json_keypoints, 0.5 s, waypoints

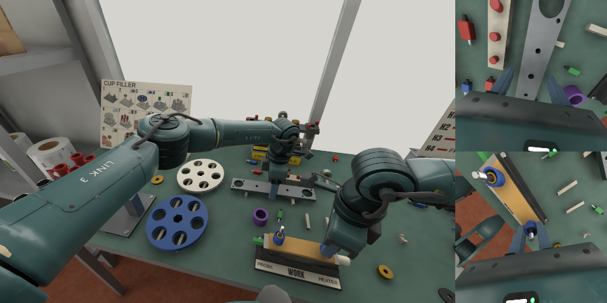R 342 -150 94, 0 1 -100, 93 -37 0, 23. L 543 -37 33, 0 0 -100, -100 -4 0, 67. Base. Camera 114 19 482, 78 17 -60, 22 -98 0
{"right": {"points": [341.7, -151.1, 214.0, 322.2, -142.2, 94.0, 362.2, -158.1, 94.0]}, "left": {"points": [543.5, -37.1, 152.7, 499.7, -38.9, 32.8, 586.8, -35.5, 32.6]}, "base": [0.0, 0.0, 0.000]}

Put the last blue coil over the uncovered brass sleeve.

{"right": {"points": [342.0, -150.9, 206.0, 317.1, -139.7, 86.0, 368.2, -160.0, 86.1]}, "left": {"points": [543.3, -37.1, 144.7, 519.6, -38.1, 24.7, 566.8, -36.2, 24.7]}, "base": [0.0, 0.1, 0.000]}
